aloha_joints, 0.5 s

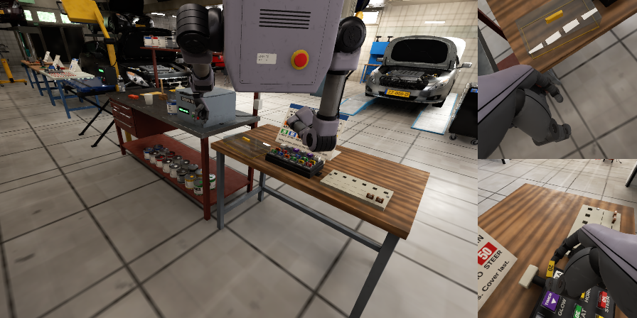R joints -2 2 92 -35 -91 146, 401 -415 147, 49 -22 -84, -67 -72 -20, 12, tips 15 28 124, 22 67 126, 5 45 63, -12 43 55, -28 40 50. L joints 55 -1 32 6 -90 -46, 597 258 216, -46 34 -82, -51 65 56, 24, tips 15 -20 124, 23 -73 125, 5 -44 74, -11 -40 66, -27 -38 59. Torso joints 664. Base. Camera -703 173 631, 88 -11 -46, -10 -99 4
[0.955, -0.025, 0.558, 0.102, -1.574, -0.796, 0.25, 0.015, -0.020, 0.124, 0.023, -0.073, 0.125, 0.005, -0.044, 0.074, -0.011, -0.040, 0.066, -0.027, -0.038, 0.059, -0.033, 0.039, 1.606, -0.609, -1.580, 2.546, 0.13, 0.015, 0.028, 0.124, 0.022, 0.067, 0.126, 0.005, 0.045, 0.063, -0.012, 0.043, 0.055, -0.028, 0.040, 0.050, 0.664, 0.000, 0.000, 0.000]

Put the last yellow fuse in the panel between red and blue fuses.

[0.956, -0.025, 0.556, 0.103, -1.573, -0.795, 0.25, 0.014, -0.019, 0.124, 0.023, -0.073, 0.125, 0.005, -0.044, 0.075, -0.011, -0.040, 0.067, -0.027, -0.038, 0.059, -0.031, 0.040, 1.604, -0.610, -1.581, 2.546, 0.00, 0.018, 0.040, 0.121, 0.021, 0.055, 0.123, 0.005, 0.045, 0.062, -0.012, 0.043, 0.056, -0.028, 0.040, 0.050, 0.664, 0.072, 0.113, -0.125]
